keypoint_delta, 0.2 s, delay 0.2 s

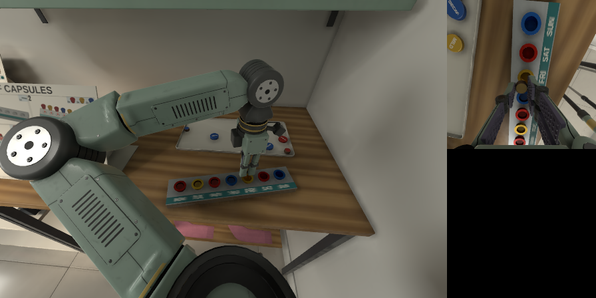R 66 369 302, -1 100 0, 21 1 -98, 22. Base. Head 6 45. Camera 1248, 0 70 71, 100 0 0

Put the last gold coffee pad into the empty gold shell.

R509505492508499480496499521
